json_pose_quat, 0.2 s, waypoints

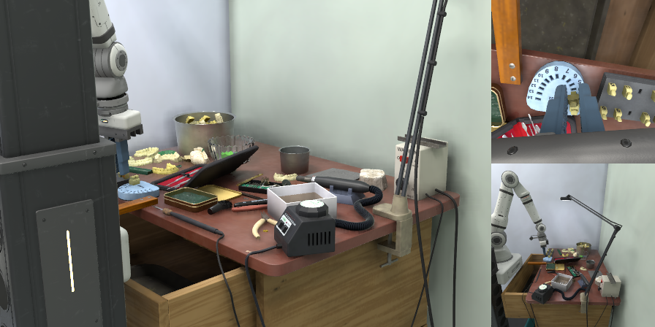R 221 -286 62, 4 -9 -100, 94 34 0, 12. Base. Camera -1098 339 469, 78 -56 -27, -58 -81 -2
{"arm": {"position": [0.221, -0.286, 0.062], "rotation": [0.039, 0.573, 0.818, -0.025], "gripper": 0.012}, "base": [0.000, 0.000, 0.000]}

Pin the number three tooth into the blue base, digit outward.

{"arm": {"position": [0.225, -0.295, 0.050], "gripper": 0.000}}
